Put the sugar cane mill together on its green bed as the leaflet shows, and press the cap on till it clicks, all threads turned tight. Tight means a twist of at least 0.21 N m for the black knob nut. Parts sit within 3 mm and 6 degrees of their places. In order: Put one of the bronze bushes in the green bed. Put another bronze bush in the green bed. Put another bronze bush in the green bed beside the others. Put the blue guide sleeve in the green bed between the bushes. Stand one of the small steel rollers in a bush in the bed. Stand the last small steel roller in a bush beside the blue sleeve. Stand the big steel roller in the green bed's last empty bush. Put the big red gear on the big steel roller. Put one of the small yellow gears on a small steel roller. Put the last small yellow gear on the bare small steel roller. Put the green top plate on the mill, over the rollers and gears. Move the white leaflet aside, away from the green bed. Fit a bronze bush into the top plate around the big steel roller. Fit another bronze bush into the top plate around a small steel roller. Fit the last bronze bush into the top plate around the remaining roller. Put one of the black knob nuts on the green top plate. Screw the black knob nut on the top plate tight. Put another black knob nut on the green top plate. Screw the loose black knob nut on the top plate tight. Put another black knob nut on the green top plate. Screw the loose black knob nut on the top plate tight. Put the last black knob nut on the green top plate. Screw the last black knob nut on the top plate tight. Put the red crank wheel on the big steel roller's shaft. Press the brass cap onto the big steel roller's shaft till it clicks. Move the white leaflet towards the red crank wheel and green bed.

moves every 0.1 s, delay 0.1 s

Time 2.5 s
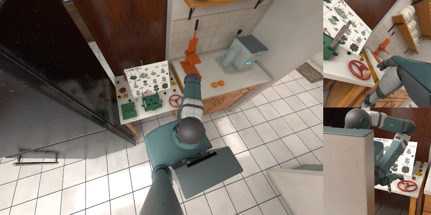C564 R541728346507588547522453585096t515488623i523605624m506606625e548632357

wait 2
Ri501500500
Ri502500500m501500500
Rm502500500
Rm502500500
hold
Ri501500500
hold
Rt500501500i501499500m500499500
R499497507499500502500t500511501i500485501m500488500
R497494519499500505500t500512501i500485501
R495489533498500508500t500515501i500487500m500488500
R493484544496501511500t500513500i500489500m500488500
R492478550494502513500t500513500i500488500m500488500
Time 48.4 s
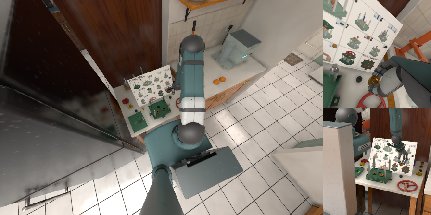C564 R526711392498599488502512599024t515525624i524564626m506565625e529568348

R466464475499493501500
R461469476499491501500
R456478477499489501500
R452489478499488501500
R456508479499489501500
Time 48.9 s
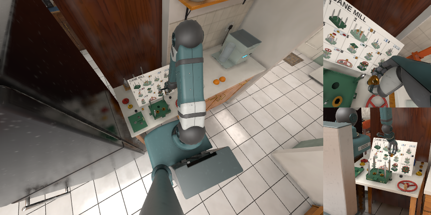C564 R508696379500599486486514598024t515525624i525564626m506565625e518554337

R465529481499492501500
R477545484499496501500
R486551487499498501500
R491551490
R493548492500500501500
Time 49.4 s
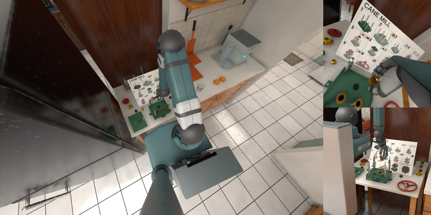C564 R495711371500599485476515596024t515525624i525564626m506565625e509567345

R495541494500500501500
R498533496
R500523499
R500513500
R500506500
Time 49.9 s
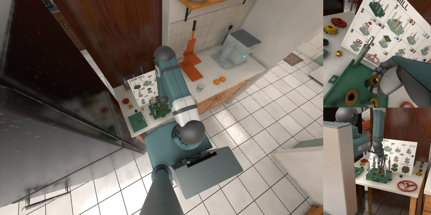C564 R493731369499599484475515596024t515525624i525564626m506565625e504587352

hold
hold
hold
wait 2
Rt503516496m499492497
hold
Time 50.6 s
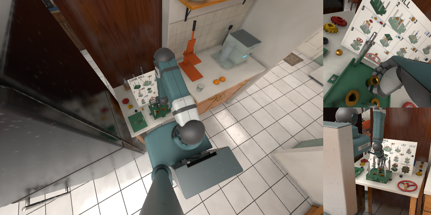C564 R493733369499599484475515596024t515525624i525564626m506565625e504588353

hold
hold
R500504500
R500507500
R500508500
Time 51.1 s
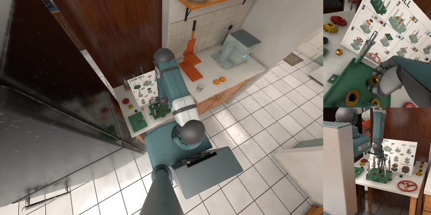C564 R493734369499599484475515596024t516525624i525564626m506565625e504589353

R499507500
R499505500
R500503500
hold
R501501501
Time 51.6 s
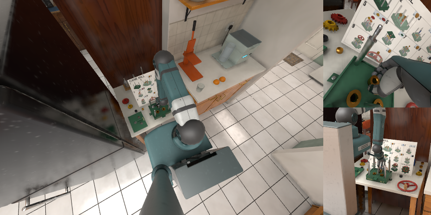C564 R493737369499599484475515596024t516525624i525564626m506565625e503592354

hold
R501500502
hold
R501501501
R500502499
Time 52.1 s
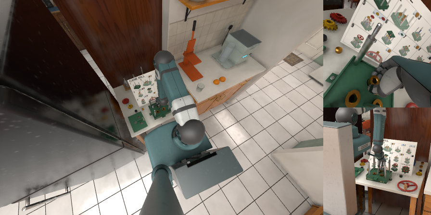C564 R493737369499599484476515596024t516525624i525564626m506565625e504593354

R499502499t500516496
R499501499
hold
hold
hold
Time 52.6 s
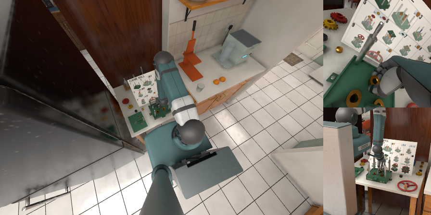C564 R493738369499599484475515596024t515525624i525564626m506565625e503593354

hold
Rt501508499i499495499m500496499
Rt501500500i500499500m500499500
Rt500498500i500502500m500502500
Rt500497500i500504500m500504500
Rt500496500i500509500m500507500
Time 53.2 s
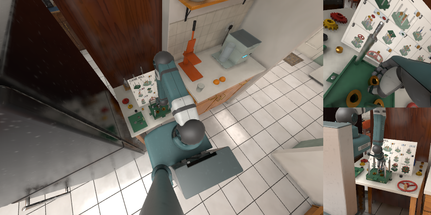C564 R493738369499599484475515596028t515522624i525566626m506566625e503593354

Rt500497500i499508500
Rt500500499i499504500
Rt500501500
R500494500m501500500
R501483500
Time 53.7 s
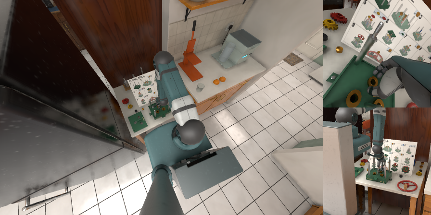C564 R493737369499599484475515596037t515521624i524573626m506572625e503593354

R501468503
R501456507
R502452515499501499500
R504455526498502498500
R505459535497502498500
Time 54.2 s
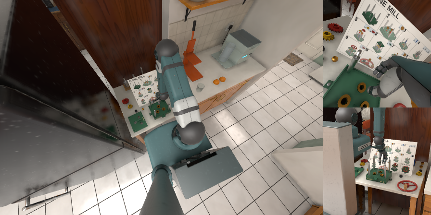C564 R494718374499599484476515596036t515521624i524573626m507572625e506577349

R506463540497502498500
R507465542497502498500
R507465542497502498500
R508465543497502498500
R508466543497501498500
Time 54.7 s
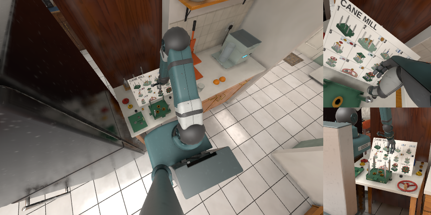C564 R497699394502598479481521596036t515521624i524573626m507572625e514563343

R509467543497501498500
R510467543497501498500
R510468542497501498500
R510469541497501499500
R509472536497501499500
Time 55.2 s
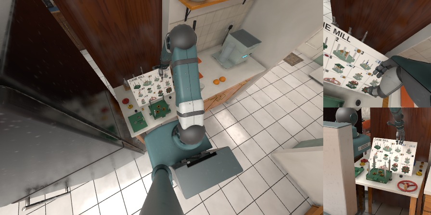C564 R501682416505596473483527595036t515521624i524573626m507572625e518560342

R508477530498501499500
R505485520499500499500
R503493509
R501498502500500500500
hold
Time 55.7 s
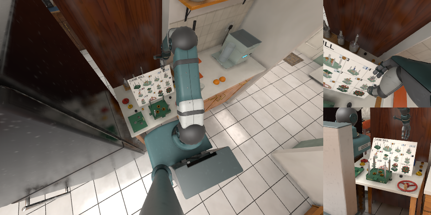C564 R504674426506595470484530594036t515521624i524573626m507572625e520563345

hold
B504500500
B516500500
B532500500
B546500500
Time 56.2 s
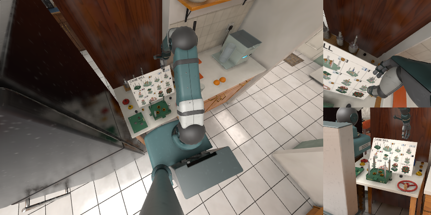C564 R504673427505595471484530594036t515521624i524573626m507572625e520563345

B553500500
B552500500
B544500500
B530500500
hold
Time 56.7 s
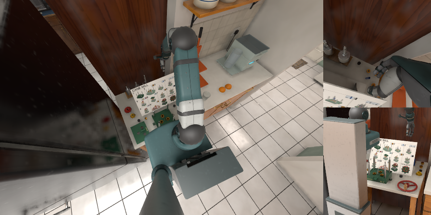C564 R504674426506595470484531594036t515521624i524573626m507572625e521563344

hold
hold
hold
hold
hold
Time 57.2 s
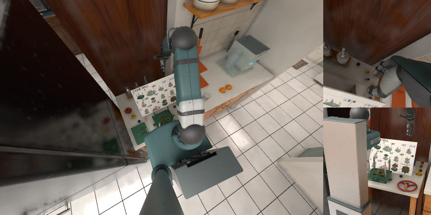C564 R504674426506595470484530594036t515521624i524573626m507572625e521563344

hold
R501501499t500501500i500497500m500498500
R503511504t500503499i500497499
R505524509499501500500t500508499i499495499m500496499
R509537513498501499500t500503500i500497500m500499500
